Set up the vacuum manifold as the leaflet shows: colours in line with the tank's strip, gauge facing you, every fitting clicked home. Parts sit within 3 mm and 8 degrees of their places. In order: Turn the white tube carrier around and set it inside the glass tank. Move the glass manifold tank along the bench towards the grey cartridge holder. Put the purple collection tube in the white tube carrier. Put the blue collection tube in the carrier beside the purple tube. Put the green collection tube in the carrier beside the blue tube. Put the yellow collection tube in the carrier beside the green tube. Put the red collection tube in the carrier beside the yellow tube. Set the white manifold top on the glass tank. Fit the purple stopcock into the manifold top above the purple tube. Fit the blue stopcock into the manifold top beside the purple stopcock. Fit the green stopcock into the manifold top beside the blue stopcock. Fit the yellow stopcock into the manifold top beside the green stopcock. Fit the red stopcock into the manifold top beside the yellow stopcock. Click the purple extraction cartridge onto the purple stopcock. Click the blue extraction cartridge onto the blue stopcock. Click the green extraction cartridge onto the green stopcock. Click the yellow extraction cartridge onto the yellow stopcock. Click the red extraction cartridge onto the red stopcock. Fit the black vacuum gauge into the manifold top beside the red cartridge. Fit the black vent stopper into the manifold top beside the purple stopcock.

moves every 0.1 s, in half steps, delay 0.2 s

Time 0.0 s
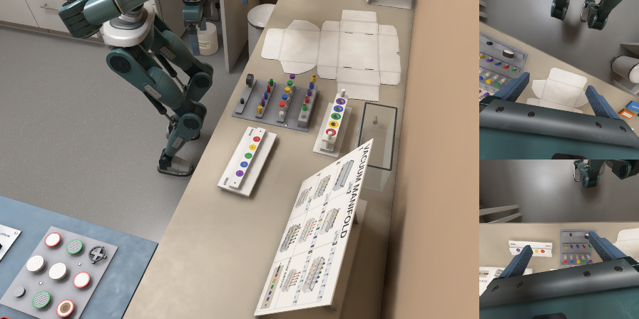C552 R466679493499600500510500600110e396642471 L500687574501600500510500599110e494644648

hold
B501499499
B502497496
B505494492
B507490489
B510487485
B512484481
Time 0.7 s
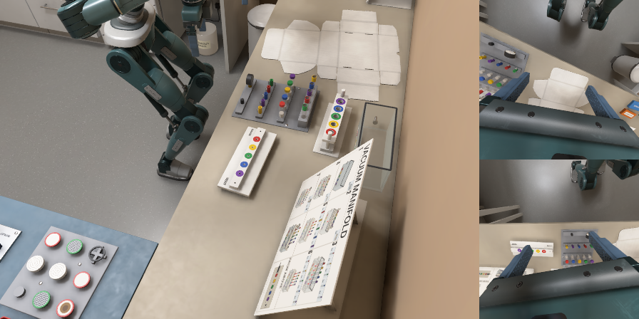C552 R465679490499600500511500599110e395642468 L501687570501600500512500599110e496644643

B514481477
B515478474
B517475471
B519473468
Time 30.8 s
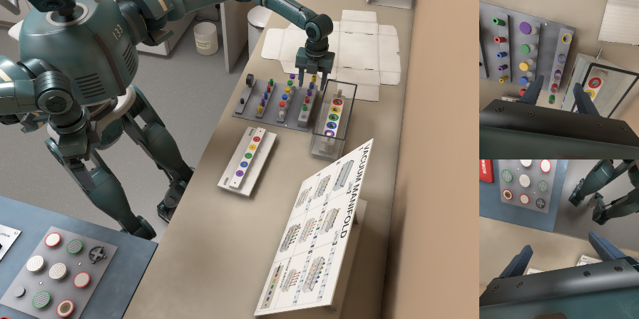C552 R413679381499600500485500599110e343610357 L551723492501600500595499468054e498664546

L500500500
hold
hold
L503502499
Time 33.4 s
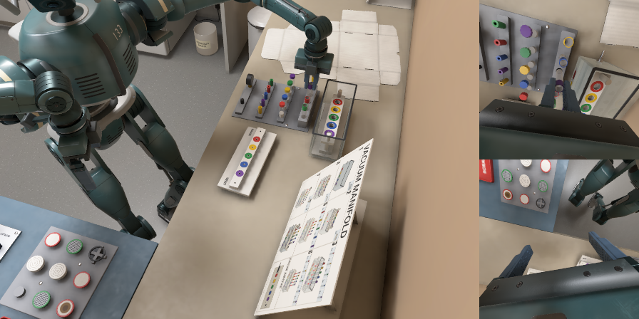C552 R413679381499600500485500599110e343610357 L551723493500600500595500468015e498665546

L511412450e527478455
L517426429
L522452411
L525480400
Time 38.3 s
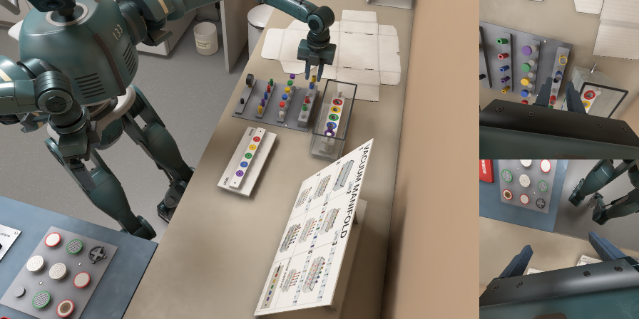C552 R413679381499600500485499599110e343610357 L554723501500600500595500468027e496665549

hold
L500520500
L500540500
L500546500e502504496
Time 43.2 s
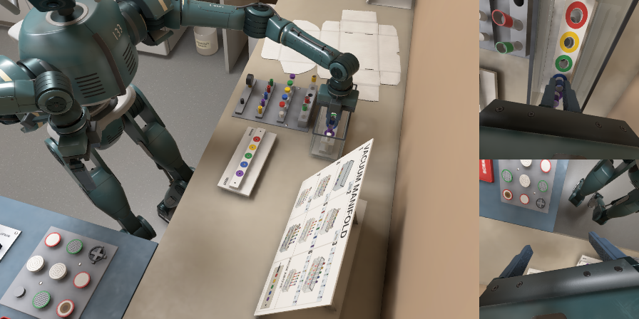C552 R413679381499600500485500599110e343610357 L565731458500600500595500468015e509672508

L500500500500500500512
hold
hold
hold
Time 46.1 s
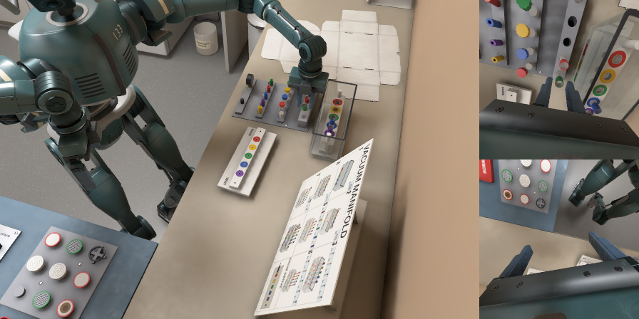C552 R413679381499600500485500599110e343610357 L546730476500600500595500468027e502670537

hold
L500500500500500500484
hold
hold
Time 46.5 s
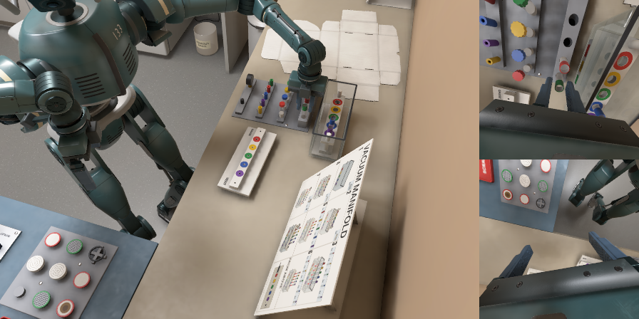C552 R413679381499600500485500599110e343610357 L546733476500600500595500468027e502671537

hold
hold
hold
L501482498
L501462498
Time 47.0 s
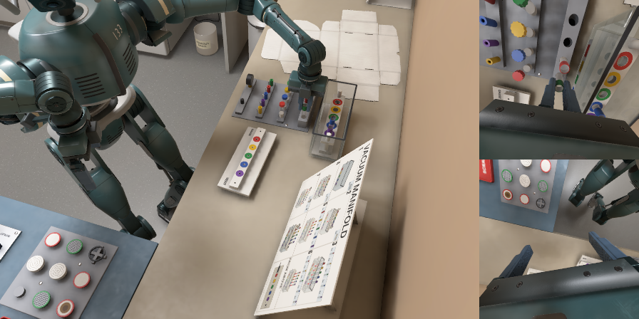C552 R413679381499600500485500599110e343610357 L546733476500600500595500468015e502671537

L500446500
L502436501e504474502
L505422498
L511410496
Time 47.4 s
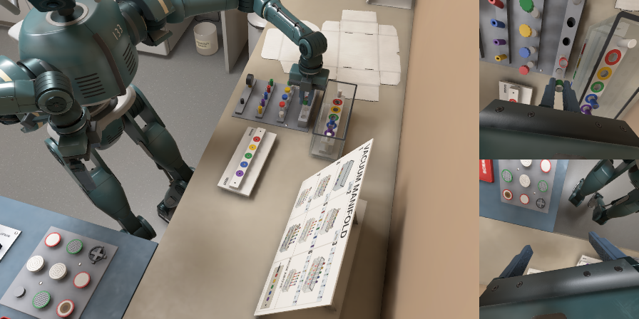C552 R413679381499600500485500599110e343610357 L546724476500600500595500468015e502669537

L522412490
L538426484
L555458476
L568492471
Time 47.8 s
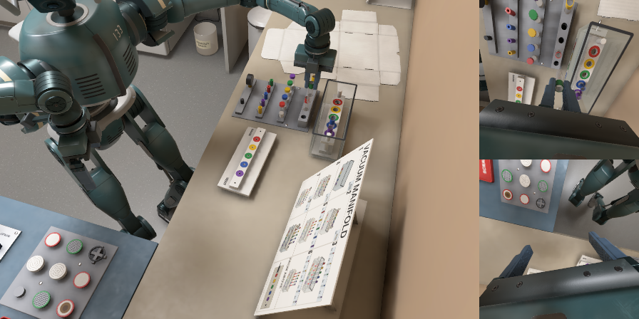C552 R413679381499600500485500599110e343611357 L549706475500600500595500468015e504663535

L573526469501500498500
L570546472
L546552481
L521544492
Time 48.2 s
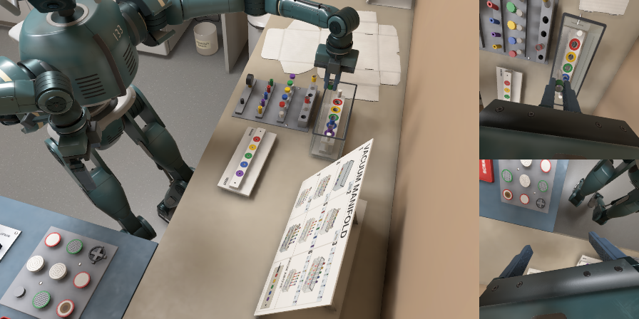C552 R413679381499600500485500599110e343611357 L563706469499600500595501468015e508662521

L509526500
hold
hold
hold
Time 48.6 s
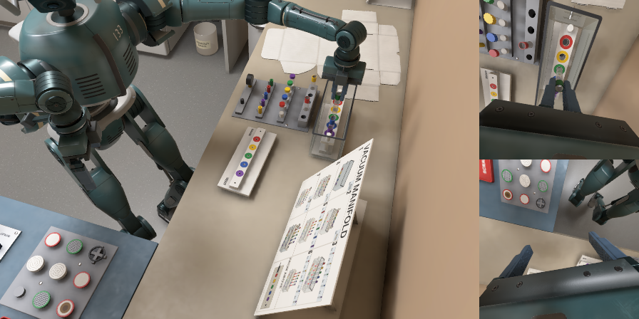C552 R413679381499600500485500599110e343611357 L568713467500600500595500468015e509665514

L500514500
L498530499
L498540499
L500542500
L500552500e495514502
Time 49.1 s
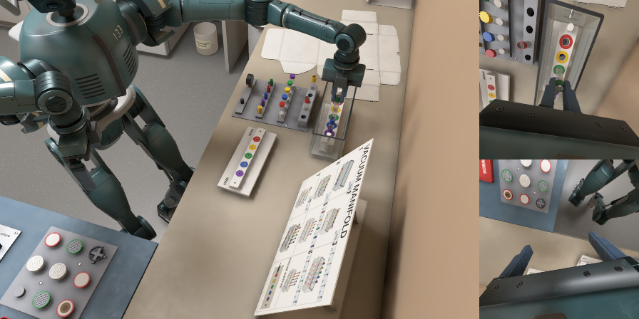C552 R413679381499600500485500599110e343611357 L568716467500600500595500468015e509666514

L499558502
L499548502
L500532500
L500514500
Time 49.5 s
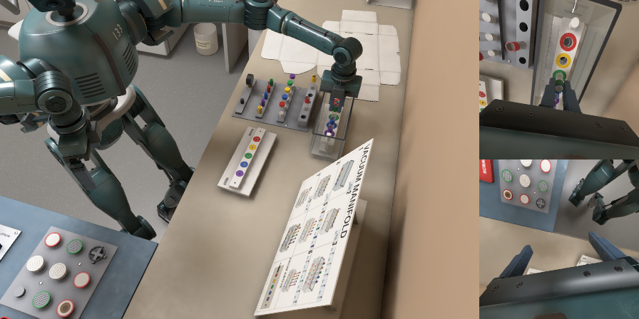C552 R413679381499600500485500599110e343610357 L568727467500600500595500468015e509670513

L500504500
hold
hold
L500502500500500500512
hold
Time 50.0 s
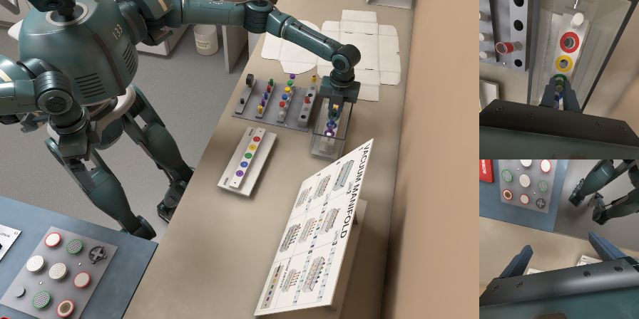C552 R413679381499600500485500599110e343610357 L568731467500600500595500468015e508671513

hold
hold
L500498500
L500496500
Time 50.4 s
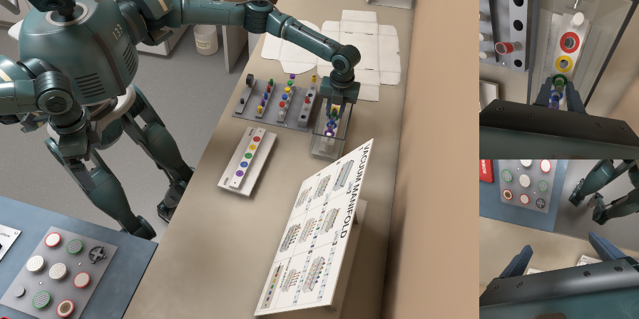C552 R413679381499600500485500599110e343610357 L568731467500600500595500468027e508672513

L500486500
L500466500
L497454512
L492450533
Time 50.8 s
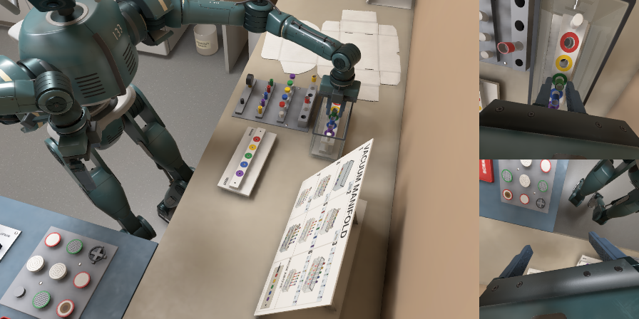C552 R413679381499600500485500599110e343610357 L568729467500600500595500468027e508671513

L485458563
L480468589
L477482606
L475490609
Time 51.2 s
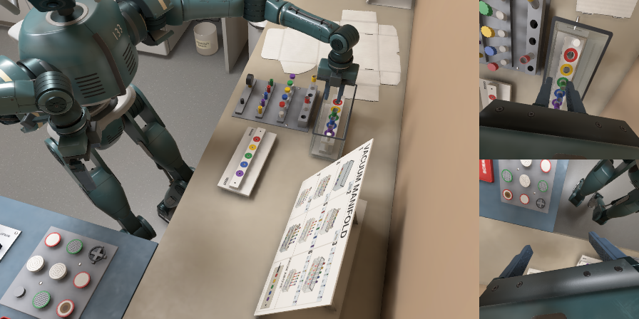C552 R413679381499600500485499599110e343610357 L565719476500600500595500468027e507668522

L473500609
L474510607
L479522587
L486532555
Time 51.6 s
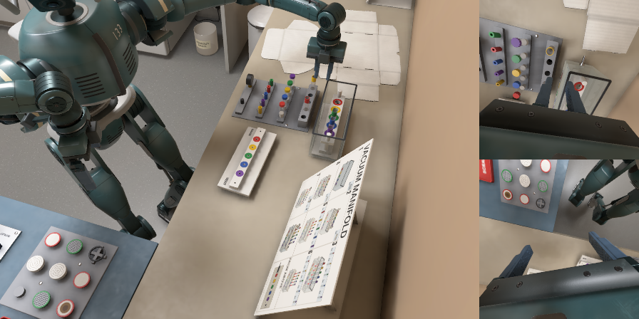C552 R413679381499600500485499599110e343610357 L560718500501600500595500468027e500665542

L493530525
hold
hold
hold
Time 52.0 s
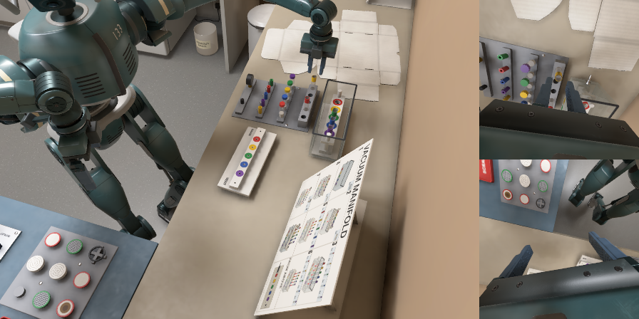C552 R413679381499600500485499599110e343610357 L557724510500600500595500468027e494664551

L500520500
L497540501
L497546501
L500538500
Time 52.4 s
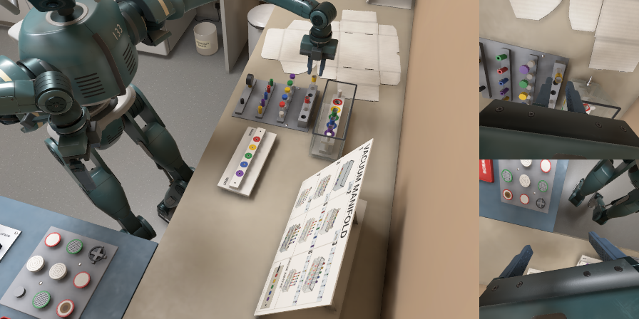C552 R413679381499600500485500599110e343610357 L557726510500600500595500468027e494665551

L500522500
hold
hold
L500500500500498500484
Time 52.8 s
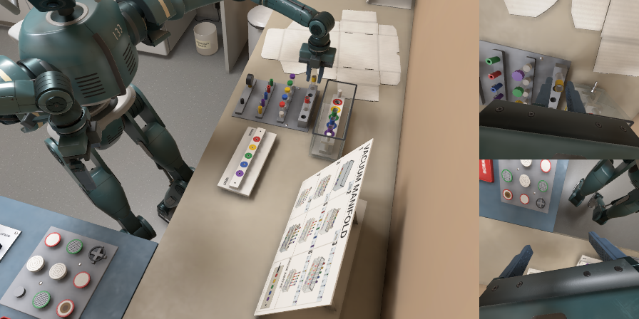C552 R413679381499600500485500599110e343610357 L557733510500600500595500468027e495666551

hold
hold
hold
hold
hold
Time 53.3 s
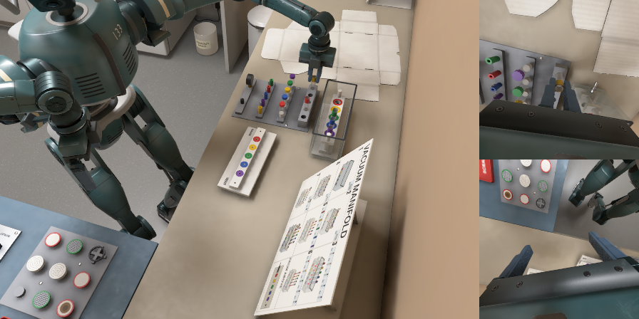C552 R413679381499600500485500599110e343610357 L557733510500600500595500469015e495666551

L500482500
L500462500
L500444500
L502434496
L507420485e508482493
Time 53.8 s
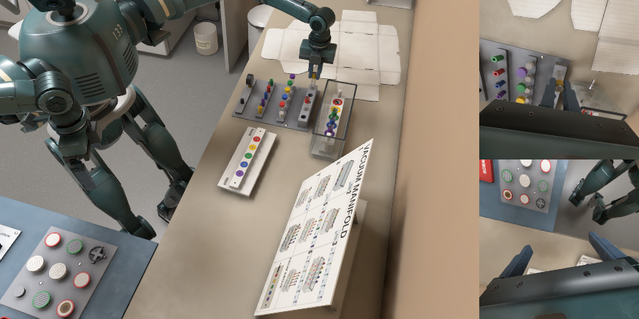C552 R413679381499600500485500599110e343610357 L557728510500600500595500469015e494666551

L512412473e516482479
L519416454500502500500
L525430435
L532446420
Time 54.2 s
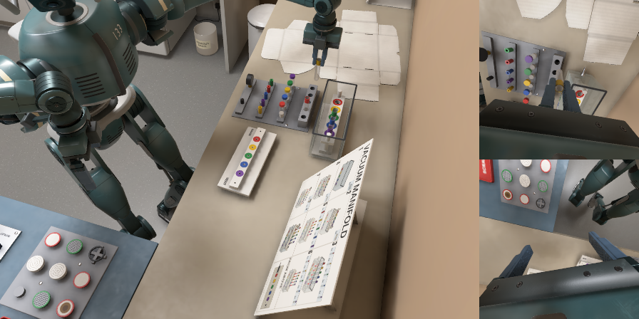C552 R413679381499600500485500599110e343610357 L558710506500600500595500469015e496662549

L535462413
L537484409
L534506414
L527538431
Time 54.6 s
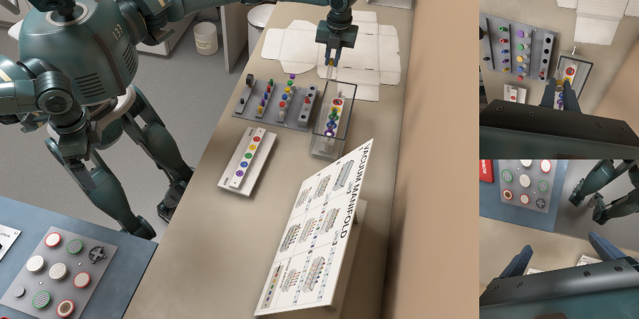C552 R413679381499600500485500599110e343610357 L565700489500600500595500468015e504661534

L519562454
L511564476
L504548491
L501526498
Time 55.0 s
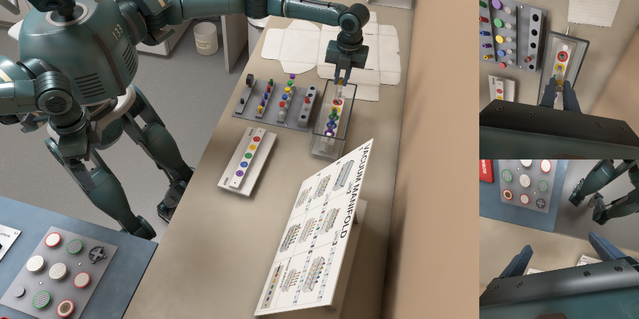C552 R413679381499600500485500599110e343610357 L570709476500600500595500468015e509663518

hold
hold
hold
L497514501e500500504
L497528501500502500500e500504504
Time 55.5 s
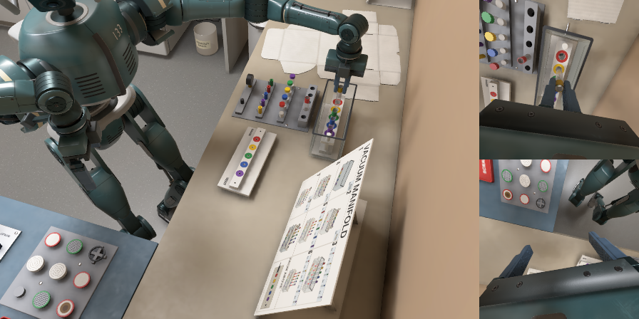C552 R413679381499600500485500599110e343610357 L571713475500600500595500468015e509666517

L500538500
L500542500
L500554500
L500558500
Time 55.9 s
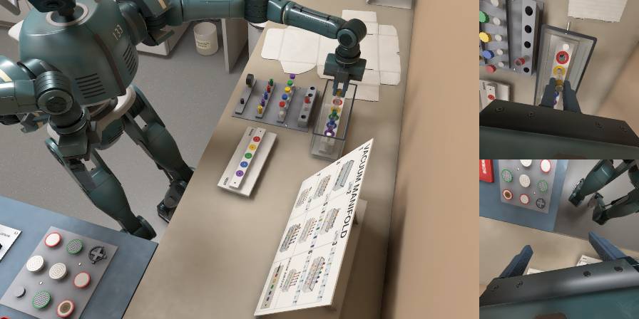C552 R413679381499600500485500599110e343610357 L570718475500600500595500468015e508667518

L500548500
L500530500
L500514500
hold
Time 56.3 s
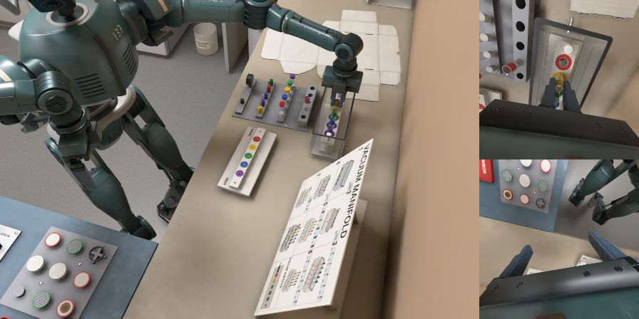C552 R413679381499600500485500599110e343610357 L570729475500600500595500468015e508671517

L500502500
hold
L500502500500500500512
hold
hold
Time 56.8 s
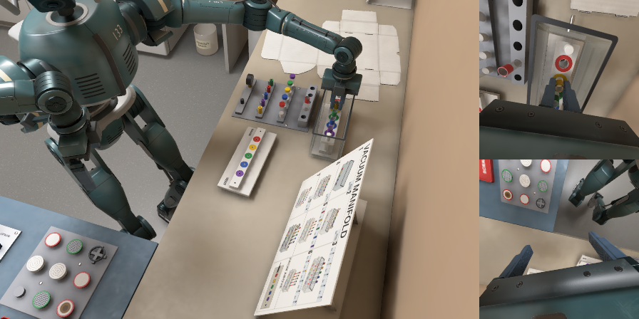C552 R413679381499600500485500599110e343610357 L570731475500600500595500468015e508672517

hold
hold
L500498500
L500494500
